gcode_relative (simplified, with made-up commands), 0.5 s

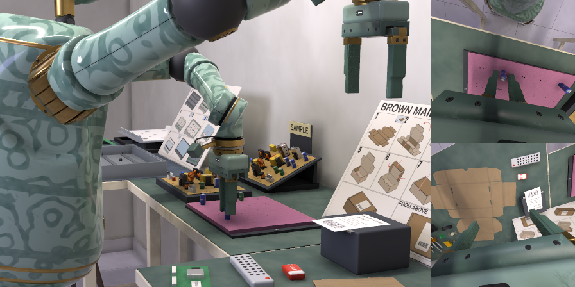R 508 -426 322, 0 0 -100, 0 100 0, 110. L 427 24 41, 0 1 -100, -10 99 1, 22. Base. Camera 27 -1262 374, 28 95 -14, 96 -28 0

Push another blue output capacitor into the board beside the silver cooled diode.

T2 G91 G1 X0.8 Y0.0 Z-8.2
